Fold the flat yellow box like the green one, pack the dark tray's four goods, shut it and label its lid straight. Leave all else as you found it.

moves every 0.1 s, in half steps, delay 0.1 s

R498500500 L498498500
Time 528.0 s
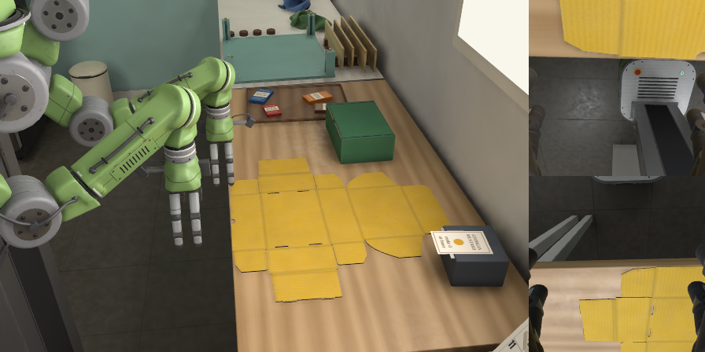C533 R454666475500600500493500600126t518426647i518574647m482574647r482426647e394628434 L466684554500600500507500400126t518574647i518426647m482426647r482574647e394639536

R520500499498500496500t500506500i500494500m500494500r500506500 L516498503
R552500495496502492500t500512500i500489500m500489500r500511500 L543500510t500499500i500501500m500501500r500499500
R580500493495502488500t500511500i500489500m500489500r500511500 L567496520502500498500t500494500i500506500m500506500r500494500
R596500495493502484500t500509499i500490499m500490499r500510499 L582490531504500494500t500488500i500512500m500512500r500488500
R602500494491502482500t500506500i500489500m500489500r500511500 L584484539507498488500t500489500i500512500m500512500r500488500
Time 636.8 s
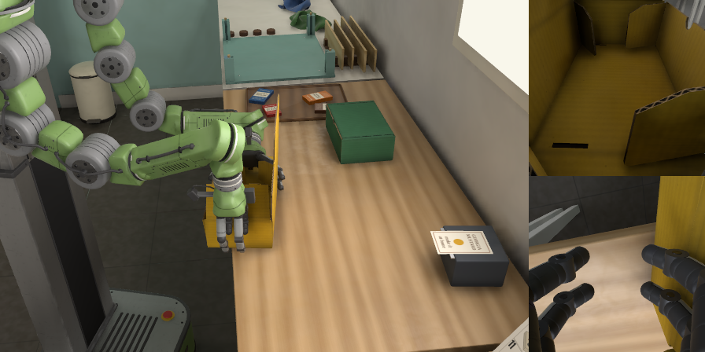C533 R476691487503600503509497600043t518470647i518529647m482529647r482471647e401647505 L481698552494521403400501507126t518594633i518407634m482411637r482589636e409670611

hold
hold
Ri500527500
Rm500518500
hold
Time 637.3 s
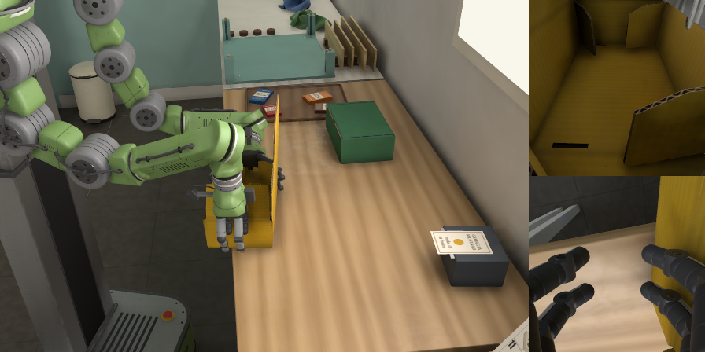C533 R476691487503600503509497600043t518470647i518529647m482529647r482471647e401647505 L481698552494521403400501507126t518594633i518407634m482411637r482589636e410670611

Ri500526499
hold
hold
Rm500518499
hold
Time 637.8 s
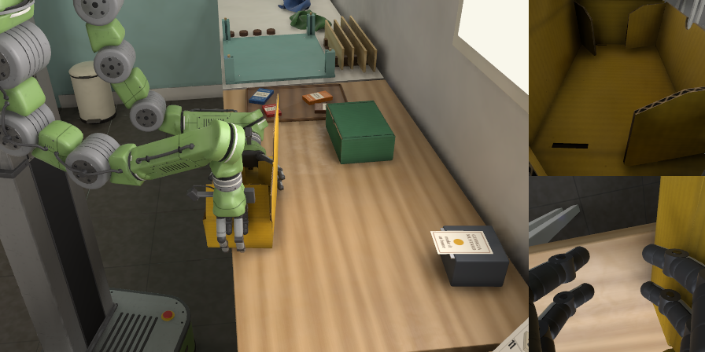C533 R476691487503600503508497600043t518470647i518529648m482529647r482471647e401647505 L481698552494521403400501507126t518594633i518407634m482411637r482589636e410670611

hold
Ri500525499m500518500
hold
Ri500525498
hold
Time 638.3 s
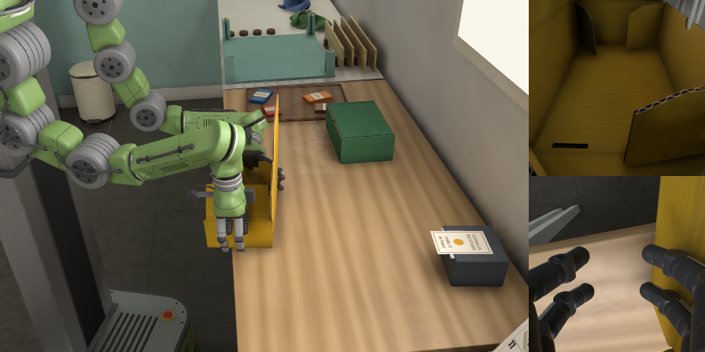C533 R476691487503600503508497600043t518470647i518529647m482528647r482471647e401647505 L481698552494521403400501507126t518594633i518407634m482411637r482589636e410670611

Rm500519500
hold
hold
Ri500527499
hold
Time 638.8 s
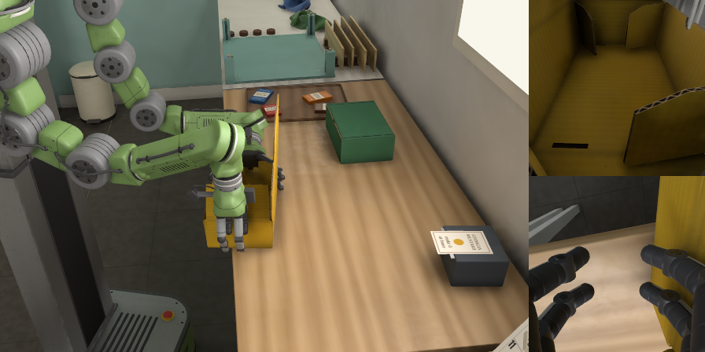C533 R476691488503600503509497600042t518470647i518528646m482528646r482471647e401647505 L481698552494521403400501507126t518594633i518407634m482411637r482589636e409670611

hold
Ri500527500
Rm500520501
Ri500528500
hold
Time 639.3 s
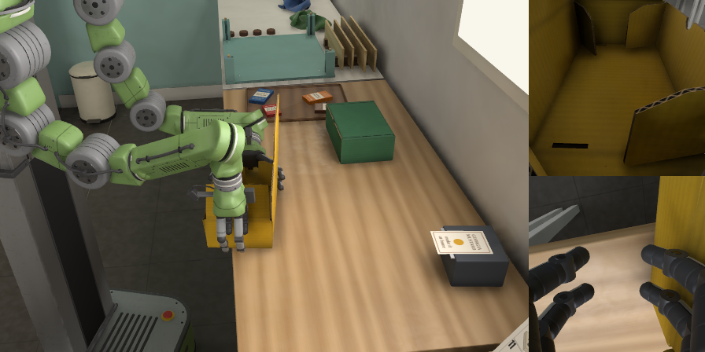C533 R476691487503600503509497600042t518470647i518528647m482528647r482471647e401647505 L481698552494521403400501507126t518594633i518407634m482411637r482589636e409670611

Ri500527499
Rm500519500
hold
hold
Ri500526499m500518500
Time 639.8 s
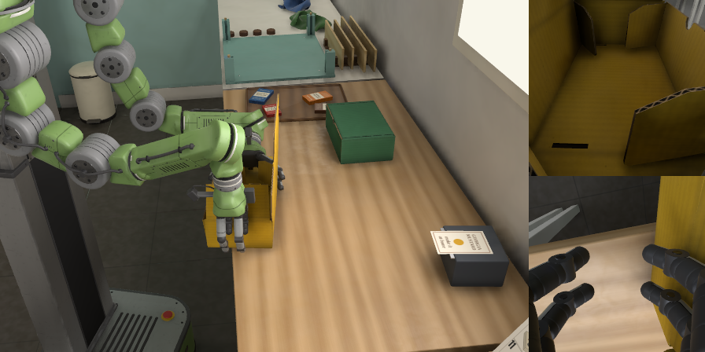C533 R476691487503600503509497600043t518470647i518529647m482530647r482471647e401647505 L481698552494521403400501507126t518594633i518407634m482411637r482589636e410670611

hold
hold
hold
hold
hold
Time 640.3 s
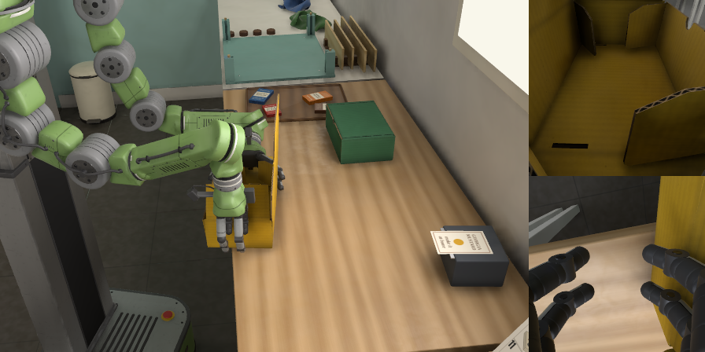C533 R476691487503600503509497600043t518470647i518529647m482529647r482471647e401647505 L481698552494521403400501507126t518594633i518407634m482411637r482589636e410670611

hold
Ri500525499m500517500
hold
hold
hold
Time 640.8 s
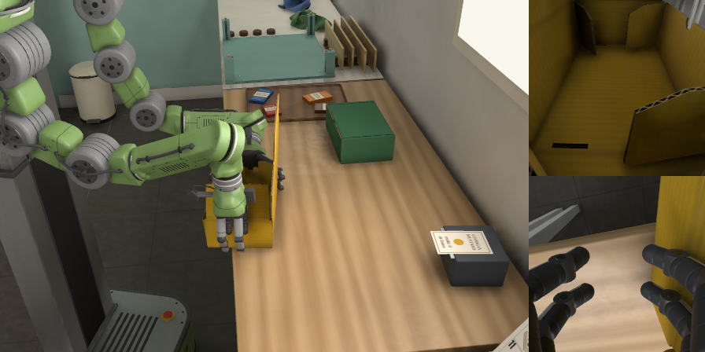C533 R476691487503600503509497600043t518470647i518529647m482529647r482471647e401647505 L481698552494521403400501507126t518594633i518407634m482411637r482589636e410670611

hold
hold
Rm500517500
hold
hold
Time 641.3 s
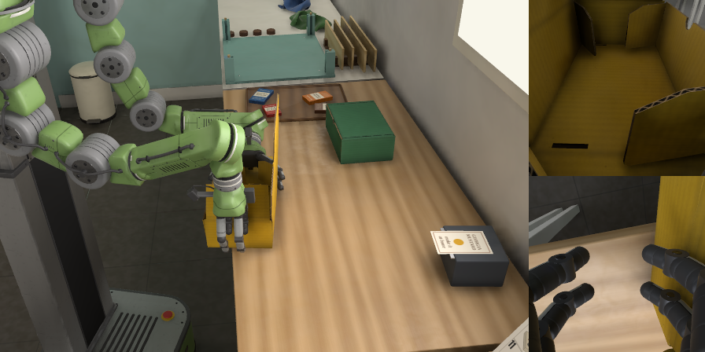C533 R476691487503600503508497600043t518470647i518529647m482529647r482471647e401647505 L481698552494521403400501507126t518594633i518407634m482411637r482589636e410670611

hold
hold
hold
Ri500525499
hold
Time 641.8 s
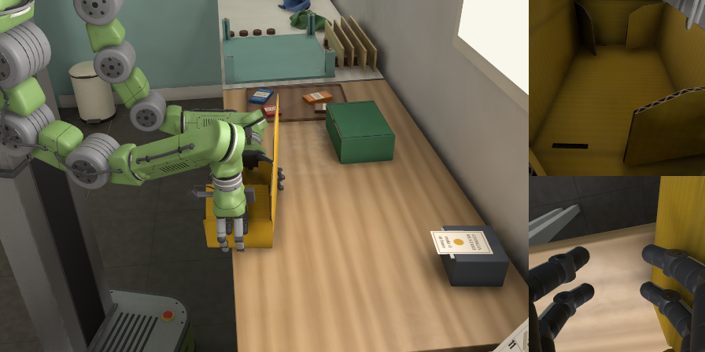C533 R476691487503600503508497600043t518470647i518529647m482529647r482471647e401647505 L481698552494521403400501507126t518594633i518407634m482411637r482589636e410670611

hold
hold
hold
hold
hold
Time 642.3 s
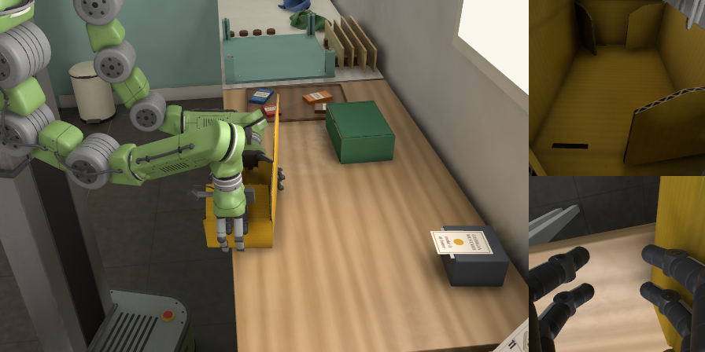C533 R476691487503600503508497600043t518470647i518529647m482529647r482471647e401647505 L481698552494521403400501507126t518594633i518407634m482411637r482589636e410670611

hold
hold
hold
hold
hold
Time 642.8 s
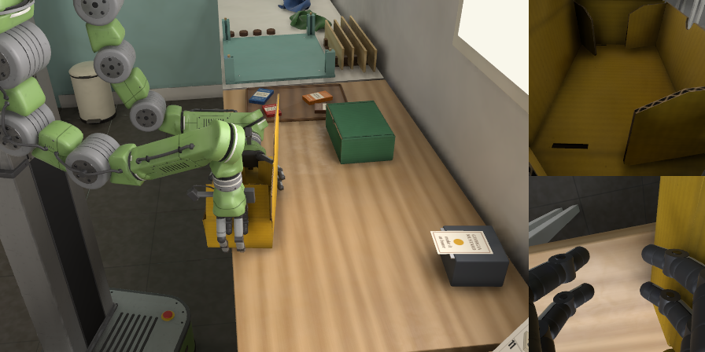C533 R476691487503600503508497600043t518470647i518529647m482529647r482471647e401647505 L481698552494521403400501507126t518594633i518407634m482411637r482589636e410670611

R497504512t500499500i500527499m500519500r500499500 Lt501493505i500508505m500505503r500495503
R496504506 Lt500498502i500502502m500501501r500499501
R498504502m500519500 Lt500501500i500499500m500499500r500501500
R498504500i500525498 Lt500500499i500499499m500499499r500501499
Lt500499500m500499499
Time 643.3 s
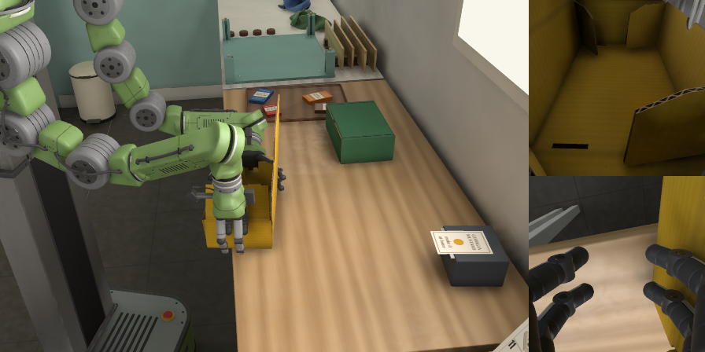C533 R475691486503600503508497600048t518469647i518533647m482533647r482470647e401647504 L481698552494522403400501507126t517597632i518404632m482410636r482591635e409670610

R496502508i500519499m500512500
Ri500517499m500509500 Lr500499501
Ri500515499m500507500
Ri500514499m500506500
Ri500512499m500505500 Lt501497502
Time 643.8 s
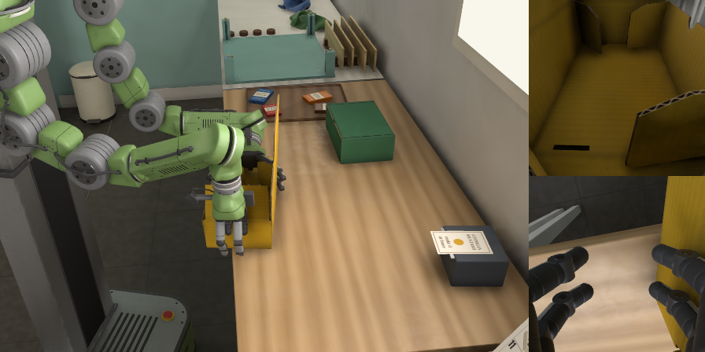C533 R475691485503600503508497600052t518469647i518537647m482537647r482470647e401647504 L481698551494522403400501506126t517598630i518405633m482409635r482593634e409670610

Ri500512500m500504500 Lt501497503r500497502
Ri500511500m500503500
Ri500511500m500503500 Lt500497503
Ri500511500m500503500 Lt500496503r500496503
Ri500511500m500503500
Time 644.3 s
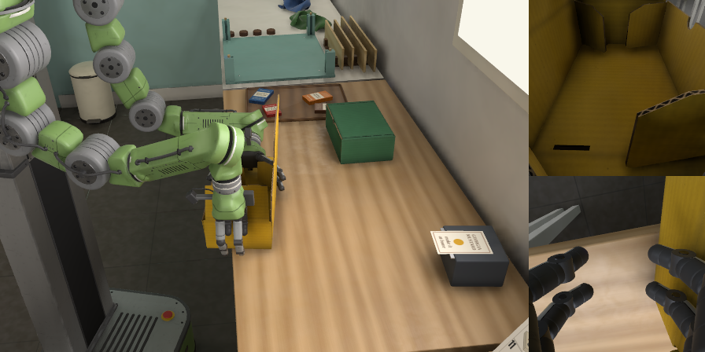C533 R475691486503600503508497600048t518469647i518534647m482534647r482470647e401647504 L481698551494522403400501506126t518598630i518405633m482409635r482593634e409670610

Ri500511500m500503500 Lt500495503r500496503
Ri500511500m500503500
Ri500511500m500503500 Lr500495503
Ri500511501m500503500 Li500499499
hold
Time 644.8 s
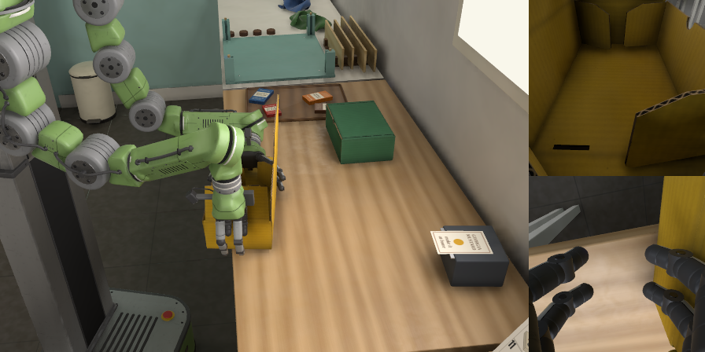C533 R475691486503600503508497600046t518469647i518531647m482531647r482470647e401647504 L481698551494522403400501507126t517596631i518405633m482409635r482592635e409670610

Ri500511501
Lt501498502
R498502504
R498504500
R498504494i500511500 Lt500498502
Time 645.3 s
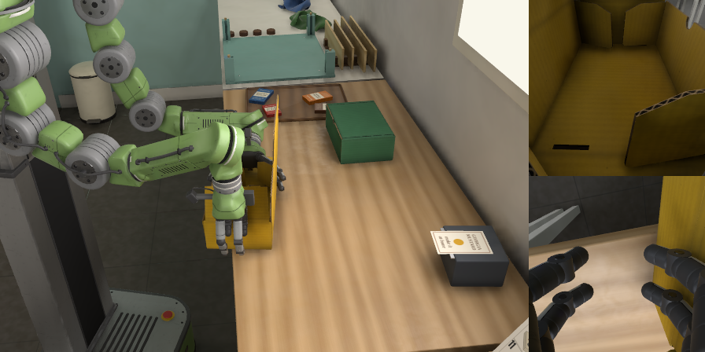C533 R475691486503600503508497600045t518469647i518531647m482530646r482470647e402647504 L481698551494522403400501507126t518596632i518404632m482409635r482591635e409670610

R497502490m500504501 Lr500496502
R497502488
Ri500508500 Lr500496502
Ri500506500m500498500 Lt500499501i500500499
Ri500504500m500497500 Lr500498501
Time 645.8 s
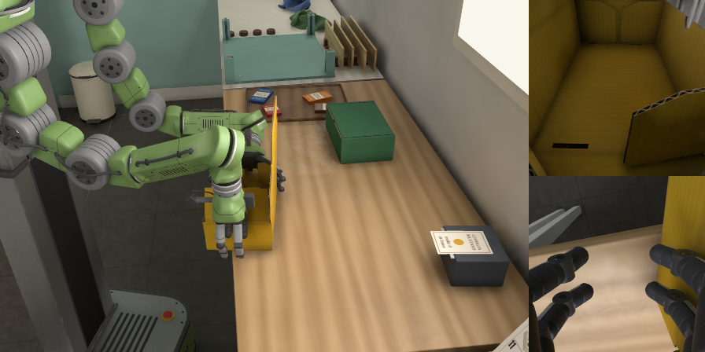C533 R475691483502600503508497600050t518469647i518535647m482534647r482470647e402647503 L481698550493522403400501507126t518595632i518405633m482409635r482589636e409670610

Ri500503500m500497499
Ri500502500 Lt500499500r500499501
R498498500t500497500i500505500m500502500r500496500 Li500498498
R498492498498502502500i500506499m500503500 Li500497498r500499501
R500486498496500502500t500497500m500503500r500496500 Lt501500500
R500480498496500502500t500495500i500509499m500505500r500495500 Lt500501500i500496497
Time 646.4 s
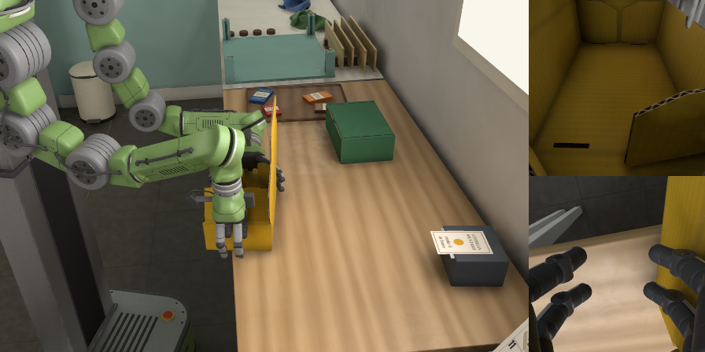C533 R475690483502600503509497600052t518467647i518535647m482533647r482468647e402646503 L481698550493523403400501507126t518595632i518406634m482409635r482591635e409670610

R500478498496500502500t500497500i500508500m500503500r500497500
R500478498t500494500i500511500m500506500r500494500
R498476498498500502500t500497500i500508500m500503500r500497500 Lr500499501
R498474498t500493500i500511499m500507500r500493500
R498472498t500497500i500506499m500504500r500496500
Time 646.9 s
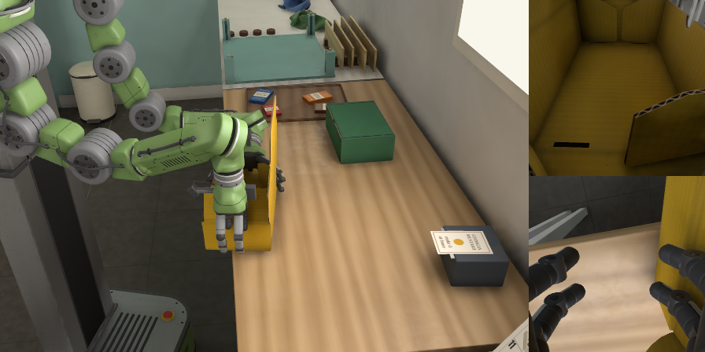C533 R475685483500600500508500600067t518461647i518544646m482538647r482462647e404643503 L481698550493523403400501507126t518597631i518405633m482409635r482591635e409670610

R498472500t500493500i500510499m500508500r500492500 Lt500499500
R498472506t500497500i500505500m500504500r500496500
R499474514t500493500i500508500m500508500r500492500e502476504 Li500497497e502498500
R499476526t500497500i500504500m500504500r500496500e500478508
R500486538t500495500i500505500m500505500r500495500e499486512 Lr500498500e502498500
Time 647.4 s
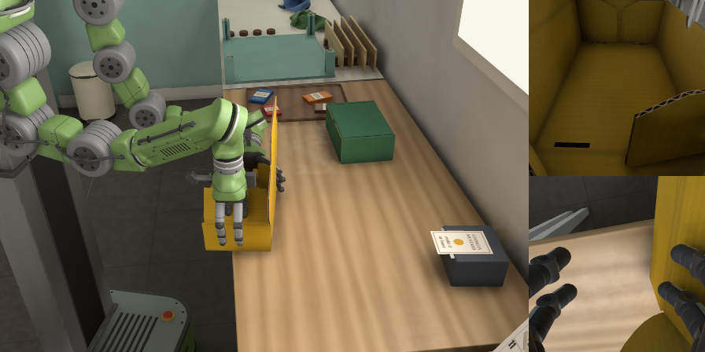C533 R476678484500600500508500600084t518454647i518553646m482546647r482453647e405638504 L481698550493523403400501507126t518596631i518405633m482409635r482592635e409670610

R501498544i500503500e499494514
R501510546e499500516 L498500500i500495496
R502514542i500504500e499506514 Lr500498501
R499512526e500508508 Lr500499501
Re502504502 Li500495496
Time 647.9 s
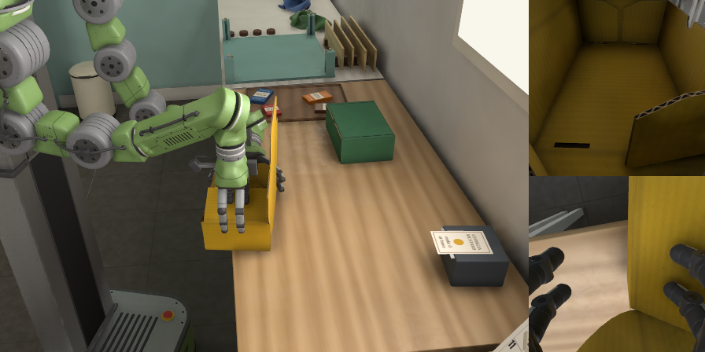C533 R477678494500600499508501600087t518449647i518552647m482551647r482449647e404636507 L481699550493523403400501507126t518596631i518405633m482409635r482590635e410669610

hold
Lt500500501
R496504502
R495522512500502500500i500503500
R493538522500504500500t500503500i500499500m500497500r500503500
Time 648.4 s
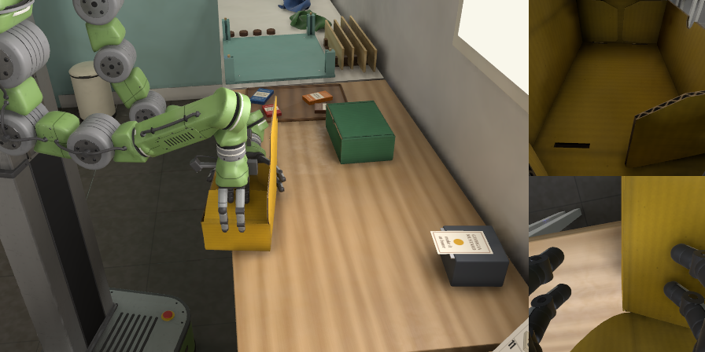C533 R476679496500600500508500600088t518449647i518553647m482551647r482449647e403637508 L481698550493523403400501507126t518597631i518404633m482409635r482591635e410669610

R495542520t500504500i500495500m500495500r500505500
R497538514t500511500i500484500m500486500r500515500
R498532508t500519498i500471497m500474497r500527497 Lr500499501
R498526506t500519497i500473496m500474496r500527496
R498520504t500524495i500467491m500467491r500532491 Lt500499500
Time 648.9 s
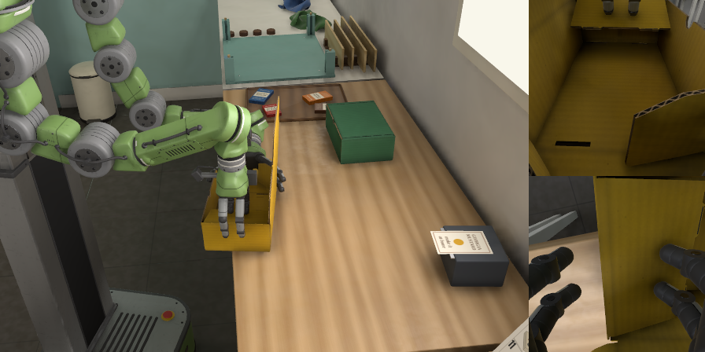C533 R476689500499600500510500600062t518460646i518538646m482538646r482463646e402643509 L481698550493523403400501507126t518597632i518404633m482409635r482591635e410669610

R498518502t500495502i500509502m500509502r500491502
R498520504t500488503i500519504m500518504r500486503
R498522504t500491503i500520505m500519505r500487504
R498518500i500512502m500511501r500496501
R498516498t500504500i500503500m500503500r500504500
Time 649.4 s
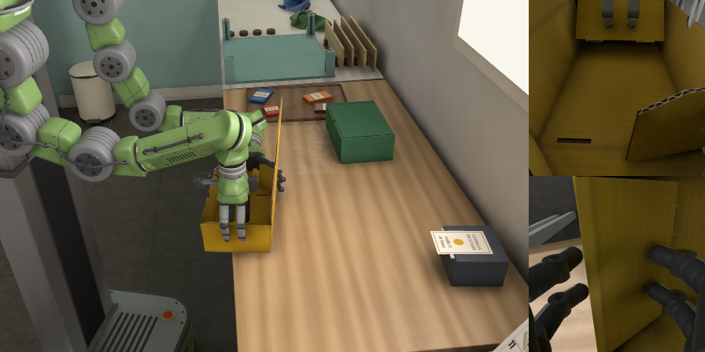C533 R476694501499600500510500600056t518464647i518536647m482537647r482464647e401646510 L481698550493523403400501507126t518596632i518404633m482409635r482591635e409670610

R498514496t500505499m500500499r500506499
R498514496t500506499i500500499m500500499r500506499
R498512496t500506500r500506500
R498510496t500505500r500505500
R498508496t500505500r500505500
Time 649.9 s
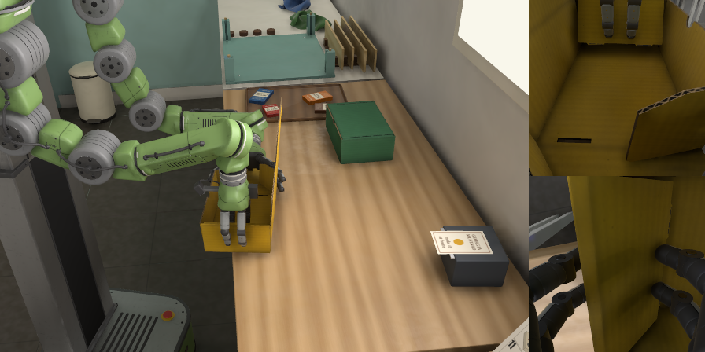C533 R476697500499600500510500600052t518472646i518540646m482540646r482470647e401648509 L481698550493523403400501507126t518596632i518404633m482409635r482591635e409670610

R498508494t500505500r500505500
R498506494t500505500r500505500
R498506494t500505500r500505500
R498506494t501500500r500505500
R498506494t500499500r500505500
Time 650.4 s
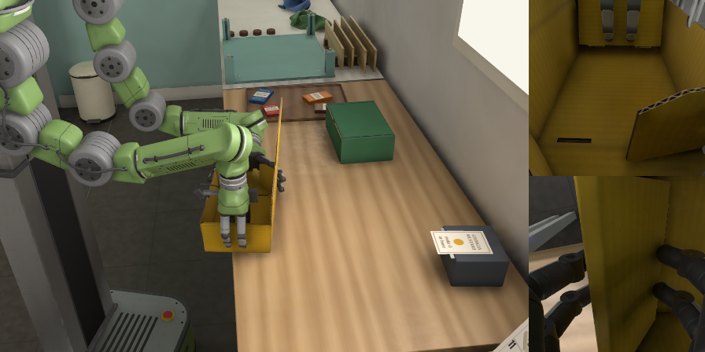C533 R476699499500600500510500600045t518479647i518540646m482540646r482477647e401649509 L481698550493523403400501507126t518596632i518404633m482409635r482591635e409670610

Rr500505500
Rt500506498i500491499m500491499r500507497
Rt500507498i500490499m500490499r500507497
Rt500507498i500490499m500490499r500507497
Ri500492499m500492499r500508497 Li500497496
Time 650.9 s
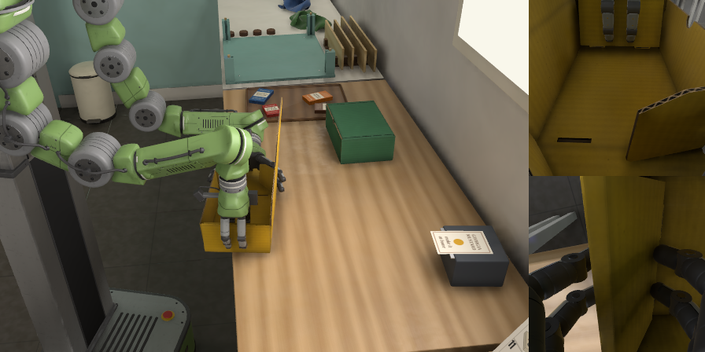C533 R476700498499600500510500600038t518482645i518536646m482536646r482483646e401649509 L481698550493523403400501507126t518596632i518404633m482409635r482591635e409670610

Rt500507498i500492499m500491499r500511496
Rt500508498i500491499m500491499r500513496
R498498502t500509498i500491499m500491499r500514496 Li500493494
Rt500509497i500491498m500490498r500515495
Rt500510497i500490498m500490498r500516494 Li500492493
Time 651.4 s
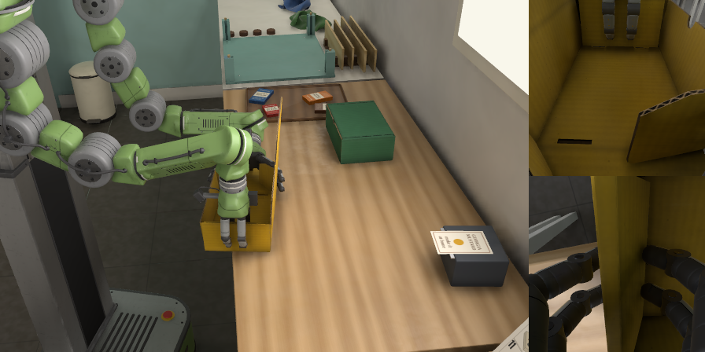C533 R476700498499600500510500600024t518487645i518528645m482528645r482488645e400649509 L481698550493523403400501507126t518596632i518408634m482409635r482592635e409670610

Rt500510496i500489497m500488497r500516493 Li500491493
Rt500511496i500487497m500487497r500517493
Rt500511495i500486496m500486496r500518492 Li500491493
Rt500512495i500486496m500485496r500519491 Li500492493r500498501
Ri500485495m500484495r500520490
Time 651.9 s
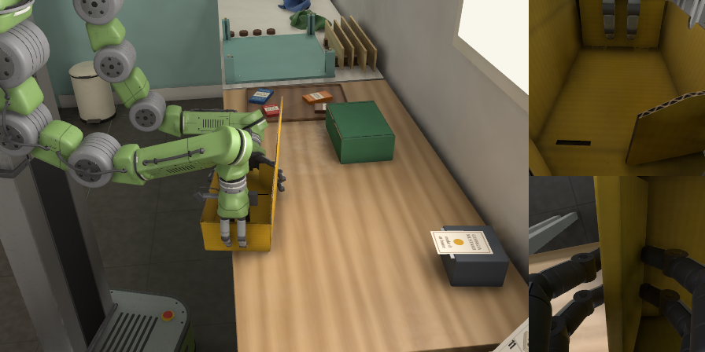C533 R476700498499600500510500600021t518489645i518526645m482526645r482489645e400649509 L481698550493523403400501507126t518596631i518405633m482409635r482592635e409670610

Rt500513494i500484495m500483495r500521490
Rt500514494i500483495m500482495r500522489 Lr500498501
Rt500514493i500483494m500482494r500522488
Rt500514492i500484494r500522487
Rt500514493i500486495m500485495r500522488
